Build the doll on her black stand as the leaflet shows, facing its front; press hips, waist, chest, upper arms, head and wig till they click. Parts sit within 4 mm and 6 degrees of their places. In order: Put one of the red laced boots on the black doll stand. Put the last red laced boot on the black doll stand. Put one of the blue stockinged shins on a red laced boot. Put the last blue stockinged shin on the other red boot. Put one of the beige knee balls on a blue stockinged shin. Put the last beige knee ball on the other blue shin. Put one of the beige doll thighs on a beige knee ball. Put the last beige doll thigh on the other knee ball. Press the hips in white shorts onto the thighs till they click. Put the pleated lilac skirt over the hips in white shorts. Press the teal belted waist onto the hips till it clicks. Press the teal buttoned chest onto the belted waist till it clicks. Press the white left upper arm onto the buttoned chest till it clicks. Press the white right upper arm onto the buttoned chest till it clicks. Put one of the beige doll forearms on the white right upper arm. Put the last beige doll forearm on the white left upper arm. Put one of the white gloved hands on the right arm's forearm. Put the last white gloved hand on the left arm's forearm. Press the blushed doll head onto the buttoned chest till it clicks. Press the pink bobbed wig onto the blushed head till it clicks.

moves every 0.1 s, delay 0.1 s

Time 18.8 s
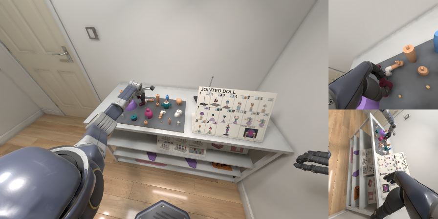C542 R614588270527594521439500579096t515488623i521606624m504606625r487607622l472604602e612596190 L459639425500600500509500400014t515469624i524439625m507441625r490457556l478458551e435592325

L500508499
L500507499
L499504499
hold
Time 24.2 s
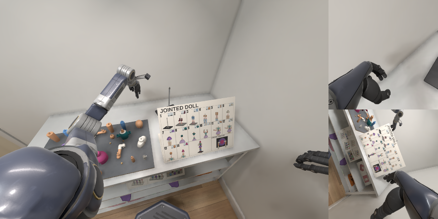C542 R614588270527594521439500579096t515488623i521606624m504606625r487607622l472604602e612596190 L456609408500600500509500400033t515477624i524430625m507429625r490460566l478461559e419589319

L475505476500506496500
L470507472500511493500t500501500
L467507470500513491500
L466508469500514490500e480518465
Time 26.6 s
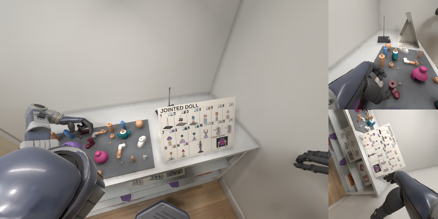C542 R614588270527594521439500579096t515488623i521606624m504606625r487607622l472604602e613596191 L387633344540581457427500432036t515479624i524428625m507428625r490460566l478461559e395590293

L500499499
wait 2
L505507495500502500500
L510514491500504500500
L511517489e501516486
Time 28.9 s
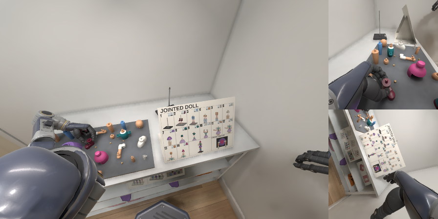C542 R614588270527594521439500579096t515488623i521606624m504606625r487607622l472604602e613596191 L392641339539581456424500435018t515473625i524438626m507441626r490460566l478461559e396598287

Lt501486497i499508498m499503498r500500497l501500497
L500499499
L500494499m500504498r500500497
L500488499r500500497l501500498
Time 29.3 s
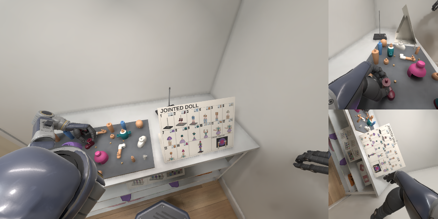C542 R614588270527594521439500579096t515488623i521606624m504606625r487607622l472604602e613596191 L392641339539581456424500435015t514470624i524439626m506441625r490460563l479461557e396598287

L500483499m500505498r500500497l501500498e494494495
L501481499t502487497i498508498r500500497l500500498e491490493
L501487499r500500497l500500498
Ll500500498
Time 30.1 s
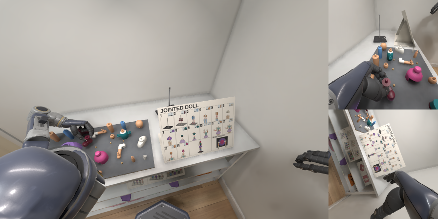C542 R614588270527594521439500579096t515488623i521606624m504606625r487607622l472604602e613596191 L392634339539581456424500435015t515470624i524439626m506441625r490460557l479460552e393595284

L519485509500499500500m500505498
L530479514500496500500t502485496r500499499l500499499
L538475517500492500500i499510497r500498499
L541474517500488500500e506515492
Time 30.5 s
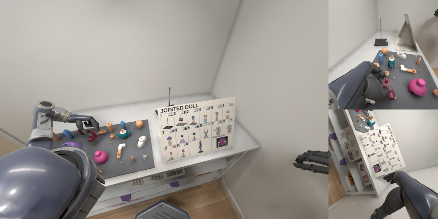C542 R614588270527594521439500579096t515488623i521606624m504606625r487607622l472604602e613596191 L405626345541581458428500430015t514470624i524439626m506441625r490458556l478458551e395600283

L542474518500486500500e507514493
L543475519500486499500e508512497
L544475520500486499500
L543475520500485500500
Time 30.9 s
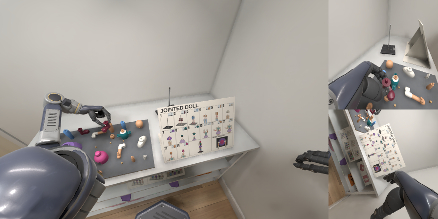C542 R614588270527594521439500579096t515488623i521606624m504606625r487607622l472604602e613596191 L424614354548581467445499417015t514470624i524440626m507441625r490457556l478458551e398605282

L543476520501485500500
L544476520501486499500
L544477520500486499500e504499512
L544477520500486500500
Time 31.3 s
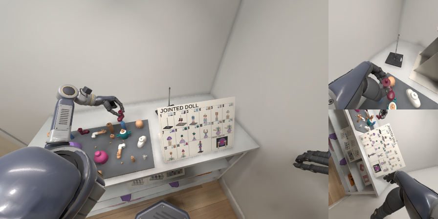C542 R614588270527594521439500579096t515488623i521606624m504606625r487607622l472604602e613596191 L444604363554581479464500407015t514470624i524440626m507441625r490457556l478458551e401606286

L544477521500486500500
L544478521500486500500
L544479521500485500500
L544479522501485499500
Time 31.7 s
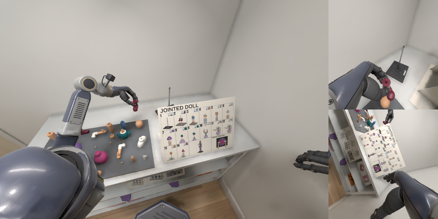C542 R614588270527594521439500579096t515488623i521606624m504606625r487607622l472604602e613596191 L464594373557582491485499401015t514470624i524440626m507441625r490457556l478458551e404601297

L544480522501486499500t504485495i498510496e511481531
L545481522500487500500e514477534
L545482523500486500500e520476536
L545484525500486500500e526476536
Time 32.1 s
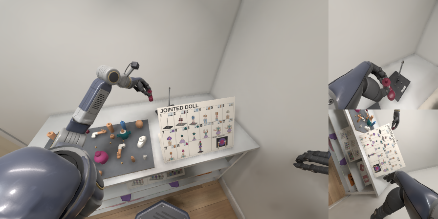C542 R614588270527594521439500579096t515488623i521606624m504606625r487607622l472604602e613596191 L484586384558582503506499400015t515470624i525440626m507441625r490457556l478458551e411592312

L544485525500487500500e531476535
L544488526501488500500e535477532
L543491527501489500500e538479528
L538496526e536484521
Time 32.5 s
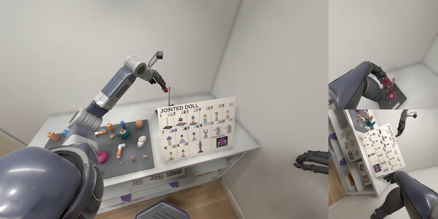C542 R614588270527594521439500579096t515488623i521606624m504606625r487607622l472604602e613596190 L504581396556582513523500403015t515470624i525440626m507441625r490457556l478458551e426581326

L530501524e531489515
L520506520e522495509
L512508514e515499505
L505506507e507500502
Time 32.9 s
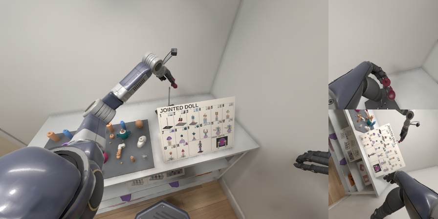C542 R614588270527594521439500579096t515488623i521606624m504606625r487607622l472604602e612596190 L515583405556582514525500403015t515470624i525440626m507441625r490457556l478458551e437578330

hold
hold
hold
hold
hold
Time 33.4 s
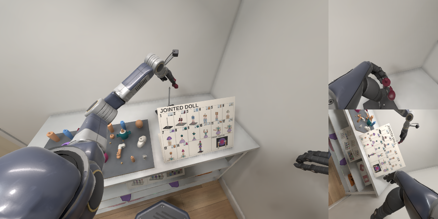C542 R614588270527594521439500579096t515488623i521606624m504606625r487607622l472604602e612596190 L516583406556582514525500403015t515470624i525440626m507441625r490457556l478458551e437578330

hold
L498499500
hold
L498499499t502485496
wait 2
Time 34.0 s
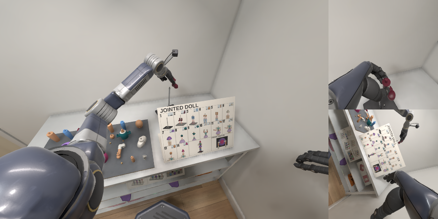C542 R614588270527594521439500579096t515488623i521606624m504606625r487607622l472604602e612596190 L515583406556582514525500403015t515470624i525440626m507441625r490457556l478458551e437578330

hold
L499501498500500501500
L498504498499501503500
L499508498
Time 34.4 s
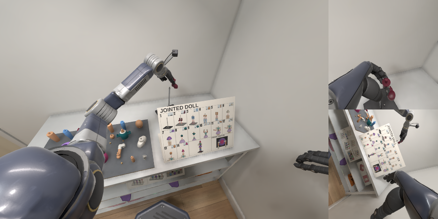C542 R614588270527594521439500579096t515488623i521606624m504606625r487607622l472604602e612596190 L515584406555583514525500403015t515471624i524440626m507441625r490457556l478458551e437578330

L499511498500501501500
L499517499
L498523499
L498533499
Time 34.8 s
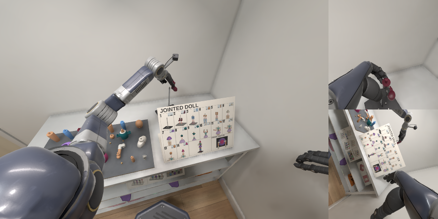C542 R614588270527594521439500579096t515488623i521606624m504606625r487607622l472604602e612596190 L515591405553584513523500403015t515471624i524440626m507441625r490457556l478458551e436583329

L498540499e496521491
L498545498e496522490
L498546498e498524489
L498546498e500524488
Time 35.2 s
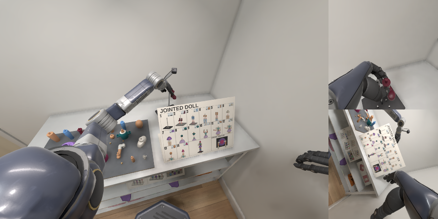C542 R614588270527594521439500579096t515488623i521606624m504606625r487607622l472604602e612596190 L514609405553584513523500403015t515471624i524440626m507441625r490457556l478458551e434593324

L498545499e501521489
L498539499e501517490
L498532498e502514492
L499525499e502511493
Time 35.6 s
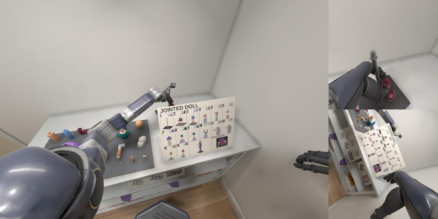C542 R614588270527594521439500579096t515488623i521606624m504606625r487607622l472604602e612596190 L514628405553584513523500403015t515471624i524440626m507441625r490457556l478458551e434601320

L499518499e502507496
L499509499
hold
hold
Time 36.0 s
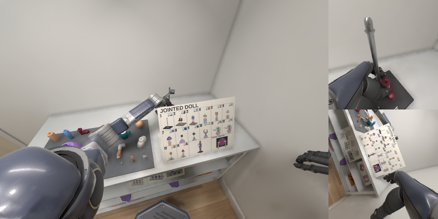C542 R614588270527594521439500579096t515488623i521606624m504606625r487607622l472604602e612596190 L514635405553584513523500403015t515471624i524440626m507441625r490457556l478458551e435603318

hold
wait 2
L500502499500501500500
L500505499500501501500
L500507499
